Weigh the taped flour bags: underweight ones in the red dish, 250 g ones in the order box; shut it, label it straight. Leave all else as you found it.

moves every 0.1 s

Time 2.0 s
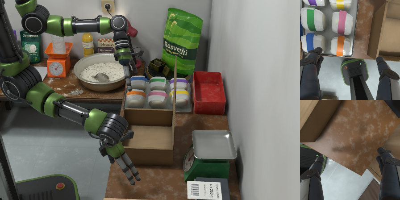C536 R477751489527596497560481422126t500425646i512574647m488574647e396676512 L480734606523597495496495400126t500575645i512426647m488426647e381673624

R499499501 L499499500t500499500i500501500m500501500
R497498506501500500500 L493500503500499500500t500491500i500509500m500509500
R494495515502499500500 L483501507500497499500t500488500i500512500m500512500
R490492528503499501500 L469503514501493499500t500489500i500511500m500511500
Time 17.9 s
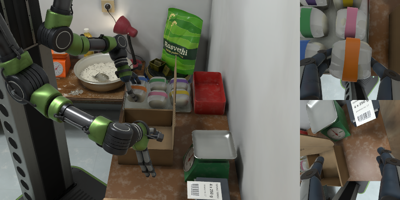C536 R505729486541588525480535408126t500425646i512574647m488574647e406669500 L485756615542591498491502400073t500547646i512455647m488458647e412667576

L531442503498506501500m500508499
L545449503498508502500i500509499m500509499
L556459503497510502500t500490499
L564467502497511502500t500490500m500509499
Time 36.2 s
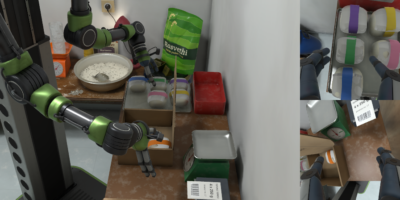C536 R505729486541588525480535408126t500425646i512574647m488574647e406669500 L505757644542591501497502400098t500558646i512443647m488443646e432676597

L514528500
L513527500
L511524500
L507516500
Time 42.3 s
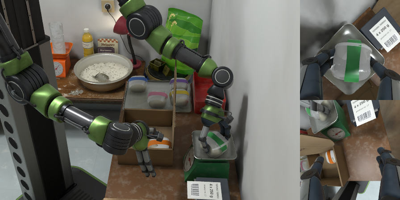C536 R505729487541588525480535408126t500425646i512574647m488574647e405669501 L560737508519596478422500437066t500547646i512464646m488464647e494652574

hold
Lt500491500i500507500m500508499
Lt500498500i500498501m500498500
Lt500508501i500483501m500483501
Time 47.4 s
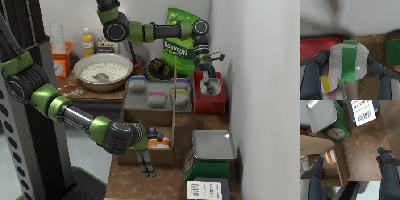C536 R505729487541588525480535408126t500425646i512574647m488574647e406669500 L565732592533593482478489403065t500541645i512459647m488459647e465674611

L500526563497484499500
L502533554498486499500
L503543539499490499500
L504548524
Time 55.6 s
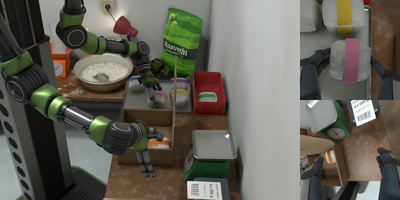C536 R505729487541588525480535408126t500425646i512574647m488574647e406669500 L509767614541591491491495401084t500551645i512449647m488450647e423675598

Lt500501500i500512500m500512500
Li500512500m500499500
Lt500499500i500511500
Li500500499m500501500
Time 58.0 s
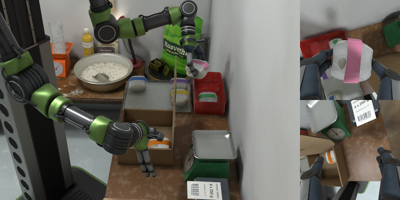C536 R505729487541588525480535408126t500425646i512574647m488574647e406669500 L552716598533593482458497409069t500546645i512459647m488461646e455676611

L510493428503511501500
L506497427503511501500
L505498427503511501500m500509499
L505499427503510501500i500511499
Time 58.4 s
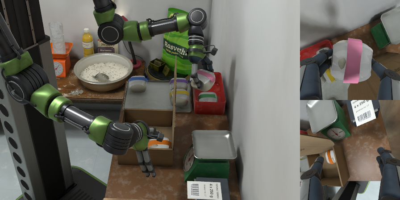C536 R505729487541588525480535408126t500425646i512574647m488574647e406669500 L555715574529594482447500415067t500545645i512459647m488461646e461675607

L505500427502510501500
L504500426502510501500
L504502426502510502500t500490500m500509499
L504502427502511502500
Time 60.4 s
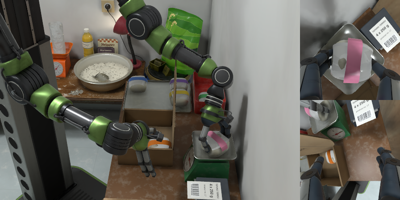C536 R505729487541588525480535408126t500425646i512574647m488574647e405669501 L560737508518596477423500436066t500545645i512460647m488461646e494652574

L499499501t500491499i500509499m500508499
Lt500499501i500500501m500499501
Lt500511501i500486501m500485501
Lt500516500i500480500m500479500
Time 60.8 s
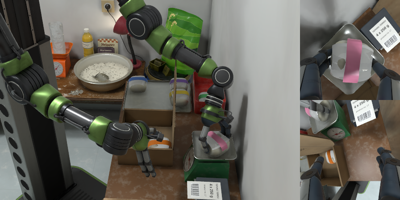C536 R505729487541588525480535408126t500425646i512574647m488574647e405669501 L560738508518596477423500436079t500550646i512454648m488454648e494652574

Lt500516500i500480499m500479499
Lt500510499i500489499m500488499
Lt500504499m500496499
hold
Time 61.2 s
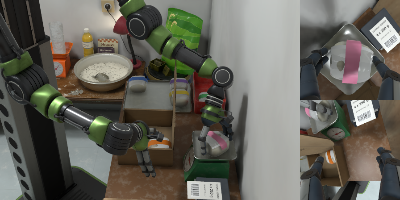C536 R505729486541588525480535408126t500425646i512574647m488574647e405669501 L560738508518596477423500436107t500563645i512439647m488439647e494652574

Lt500499500
hold
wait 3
L498498500
hold
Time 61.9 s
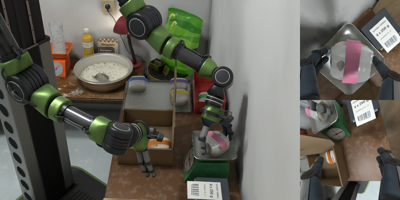C536 R505729486541588525480535408126t500425646i512574647m488574647e405669501 L560737508518596477423500436106t500562645i512439647m488439647e494652574

hold
hold
Lt500496500i500502500m500504500
Lt500488500i500511500m500512500
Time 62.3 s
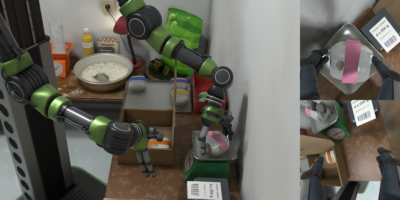C536 R505729486541588525480535408126t500425646i512574647m488574647e405669501 L560737508518596477423500436102t500560645i512440647m488441646e494652574

Lt500488500m500512500
Lt500488500i500511500m500512500
Lt500488500i500511500m500512500
Lt500488500i500511500m500512500
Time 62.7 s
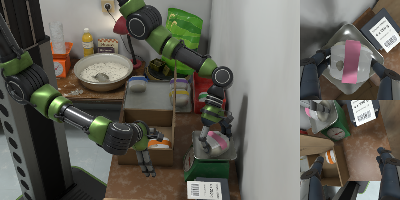C536 R505729486541588525480535408126t500425646i512574647m488574647e405669501 L560737508518596477423500436074t500546645i512454647m488455646e494652574

Lt500488500i500511500m500512500
Lt500492500i500512500m500512500
Lt500501500m500501500
Lt500498500i500501500m500501500
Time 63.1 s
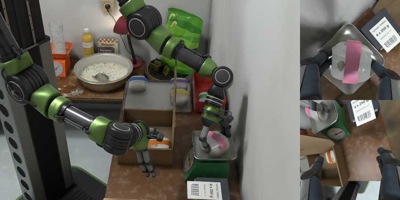C536 R505729487541588525480535408126t500425646i512574647m488574647e405669501 L560737508518596477423500436070t500546646i512459647m488459647e494652574

Lt500493499i500503499m500504499
Lt500487499i500505499m500507499
L498497501t500487499i500508499m500508499
L498487502
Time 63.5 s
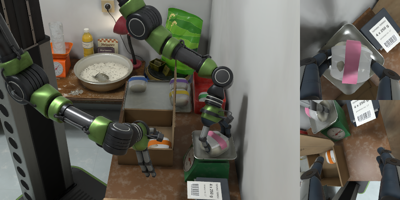C536 R505729486541588525480535408126t500425646i512574647m488574647e405669501 L560737508518596477423500436066t500542645i512458647m488459646e494652574

L499475504t500489499m500508500
L500460513501499499500
L499451525501498499500
L497454543502495498500i500508500
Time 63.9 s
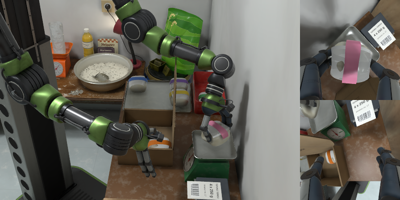C536 R505729486541588525480535408126t500425646i512574647m488574647e405669501 L560726512519596478424501435066t500542645i512458647m488459647e489657578

L496465558502493498500m500509499
L494479568502492498500
L495487572501491498500t500489499i500508499
L495492574501491497500
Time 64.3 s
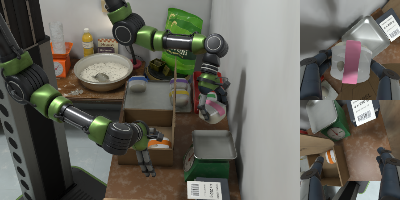C536 R505729487541588525480535408126t500425646i512574647m488574647e405669501 L559718534524595481430504429065t500542645i512459647m488460646e480666590

L495495574502491497500
L494497574502491497500
L493498574502491497500
L493499574502491497500
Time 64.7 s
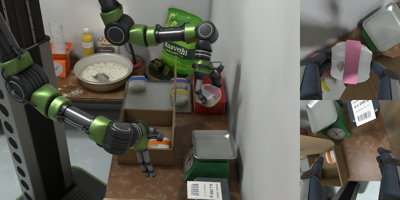C536 R505729487541588525480535408126t500425646i512574647m488574647e406669501 L557718558529595485437507422065t500541645i512459647m488460646e470672600

L493499574502490496500
L494499574503490496500
L493499574503490497500
L492499573504490497500
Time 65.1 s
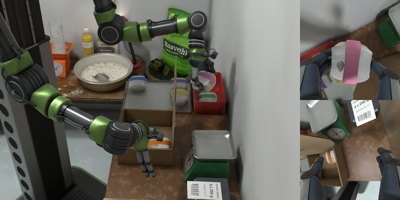C536 R505729487541588525480535408126t500425646i512574647m488574647e406669500 L556718582534594491447511416065t500541645i512459647m488460646e461675606

L490499573505491497500
L484500571506490498500
L475500568506490498500
L462501559507490499500
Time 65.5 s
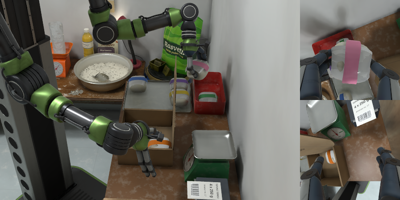C536 R505729487541588525480535408126t500425646i512574647m488574647e406669500 L551718605536593500456517412065t500541645i512459647m488460646e454676610

L450502550508491500500
L439502535509493503500
L432502522509494505500
L430502504509495508500
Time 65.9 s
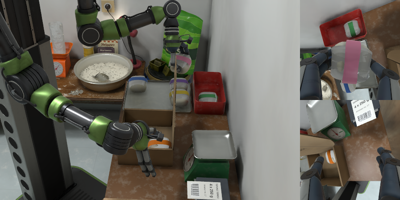C536 R505729487541588525480535408126t500425646i512574647m488574647e406669500 L532719616533594511463524410065t500541645i512459647m488460646e439677608

L431502488508496510500
L438501469508498512500
L447501455506500514500
L457501444505501514500
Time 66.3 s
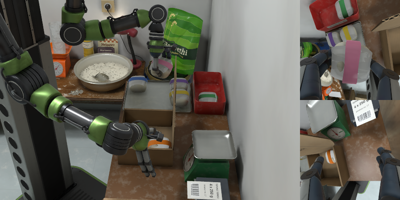C536 R504729486541588525480535408126t500425646i512574647m488574647e406669500 L512720606521596519461526412065t500541645i512459647m488460646e423676607

L464502437503501512500
L470506433502499507500
L475510431500497502500
L481516432497493495500
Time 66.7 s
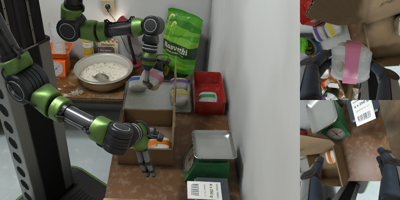C536 R505729486541588525480535408126t500425646i512574647m488574647e406669500 L503723585513596523461526412064t500541645i512459647m488460646e421675613

L488521435494489490500
L494525441492487485500
L499529448490486483500
L505536456489486481500
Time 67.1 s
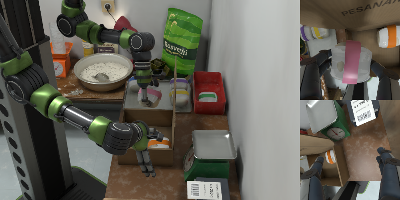C536 R505729486541588525480535408126t500425646i512574647m488574647e406669500 L502731567525595519478525406064t500541645i512459647m488460646e420674621

L510543463489486481500
L517549473490488483500
L521552482491491485500
L521551490493494490500
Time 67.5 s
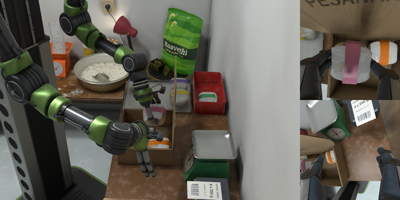C536 R505729487541588525480535408126t500425646i512574647m488574647e406669500 L508747558540591515494518402064t500541645i512459647m488460646e422674623

L517547495
L512541499
L507535500
L503530501
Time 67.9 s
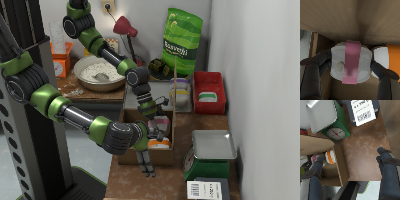C536 R505729486541588525480535408126t500425646i512574647m488574647e406669500 L512760557542590513497516401064t500541645i512459647m488460646e426676619

L502526500
L500518500
L500509500
hold
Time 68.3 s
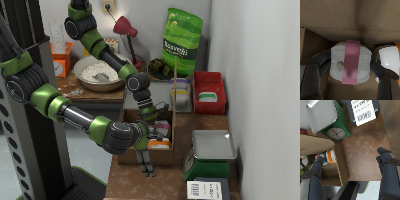C536 R505729487541588525480535408126t500425646i512574647m488574647e406669500 L512766557542590512497515401063t500540645i512459647m488460646e429676617

Lt500490499
Li500508500
Lm500509500
L499499500500500500500i500508499
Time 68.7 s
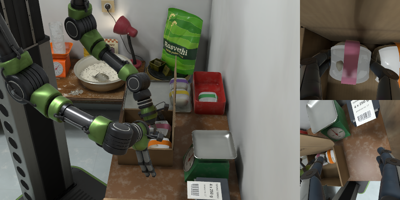C536 R505729487541588525480535408126t500425646i512574647m488574647e406669500 L512766557542590512497515401063t500539645i512459647m488459647e429676617

Lm500510499
hold
hold
L499500500t500491499i500507499m500509499
Lt500498500i500501500m500502500
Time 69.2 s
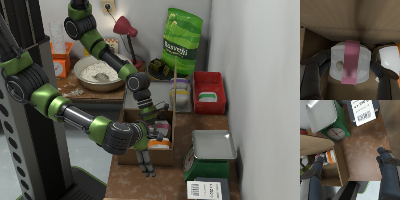C536 R505729487541588525480535408126t500425646i512574647m488574647e406669500 L512766557542590512496515401063t500539645i512459647m488460646e428676617

L500501499501500499500t500509500i500492500m500492500
Lt500515500i500488500m500487500
Lt500515500i500489500m500488500
Lt500513500i500491500m500491500
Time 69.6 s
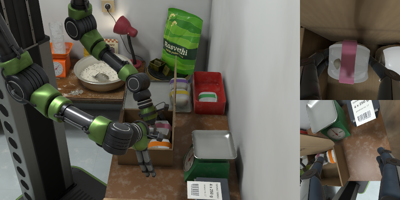C536 R505729487541588525480535408126t500425646i512574647m488574647e406669500 L512766557543590512497515401085t500550646i512448647m488448647e429676617

Lt500510499i500495499m500496500
Lt500507499i500499500
Li500501500
hold
Lt500502499i500501500m500498499
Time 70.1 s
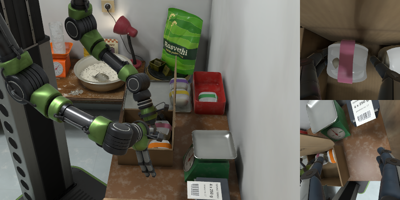C536 R505729486541588525480535408126t500425646i512574647m488574647e406669500 L512766557543589512497515401095t500558645i512445647m488447647e429676617

L499499500t500501500
Lm500497499
L499498500t500500499
Lt500500499
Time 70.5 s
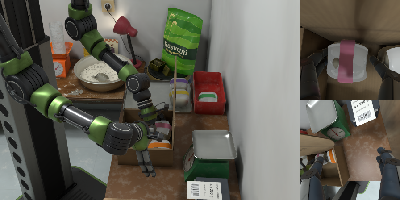C536 R505729486541588525480535408126t500425646i512574647m488574647e406669500 L512766557543589512497515401093t500557645i512446647m488447647e429676617

hold
L499495501t500501500
L499485501t500500501m500496499
L497471501501500501500
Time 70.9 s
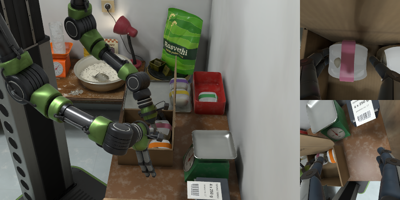C536 R505729486541588525480535408126t500425646i512574647m488574647e406669500 L512764557543589512497515401093t500556645i512446647m488447647e428676618

L493455500501501503500
L488446504503503506500t500499500
L481451515504505512500m500498500
L477462527506507517500m500501501
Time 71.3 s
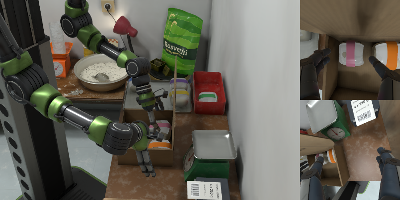C536 R504729487541588525480535408126t500425646i512574647m488574647e406669500 L508748559536592514492518402094t500556646i512446647m488443646e424675621

L476476536506508521500m500502501
L478486540505509523500
L481492545504509524500m500502500
L484495550502509524500
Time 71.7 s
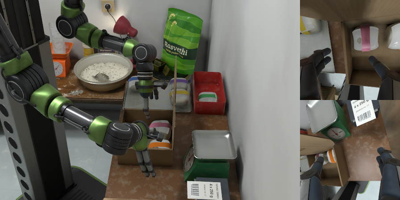C536 R505729486541588525480535408126t500425646i512574647m488574647e406669500 L501744572514598516478519404093t500555646i512446647m488445647e420675619

L487497559499507523500
L489499567496505520500
L492502573493502515500
L494504575492499509500
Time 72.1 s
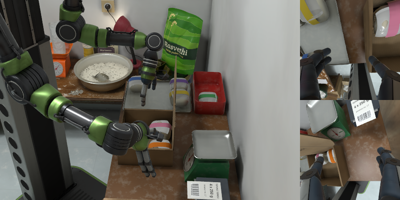C536 R505729486541588525480535408126t500425646i512574647m488574647e406669500 L497743593495599510470508405092t500555646i512446647m488446647e420675610

L494507576492495503500
L492508576494493497500
L486508575496490491500
L480507573498488486500
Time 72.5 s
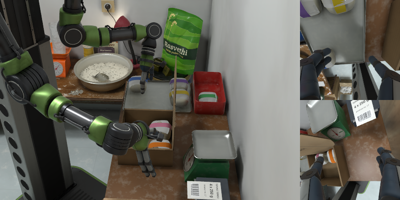C536 R505729487541588525480535408126t500425646i512574647m488574647e406669500 L495746617498600502478501403092t500555646i512446647m488446647e421675602

L473505568500487482500
L469504564502487479500
L466507558504487479500
L468512549504488480500
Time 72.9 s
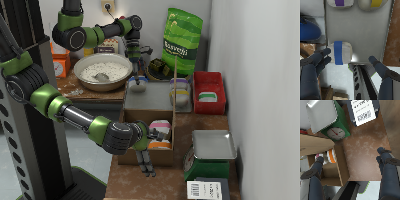C536 R504729487541588525480535408126t500425646i512574647m488574647e406669500 L486747637520598503493505400092t500555646i512446647m488446647e422674589

L474517534504491484500
L482518519503493488500
L490514509
hold
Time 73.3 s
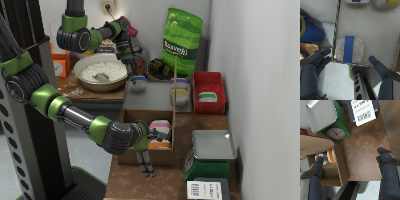C536 R505729486541588525480535408126t500425646i512574647m488574647e406669500 L481752644532594508501508400092t500555646i512446647m488446647e428673582

L498503502501499499500
hold
L499500500
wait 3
L499500501
hold
hold
